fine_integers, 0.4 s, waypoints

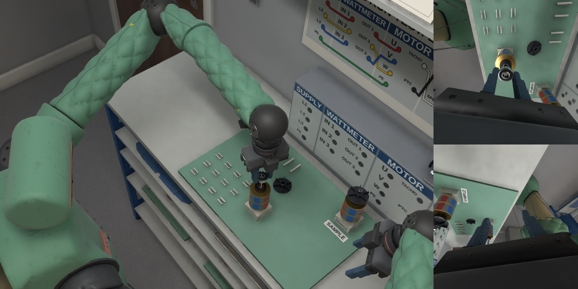R 618 -424 211, -27 37 -89, -81 -59 0, 68. L 582 -111 187, 0 1 -100, 98 -17 0, 31. Camera 94 -678 1246, 33 53 -78, 85 -53 0
61815,-42361,21076,-25518,13025,6158,6822,58212,-11112,18679,-24017,-20157,-57,3063

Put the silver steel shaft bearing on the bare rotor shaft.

61811,-42377,21074,-25519,13021,6155,6823,58191,-11166,16315,-24014,-20155,-66,33
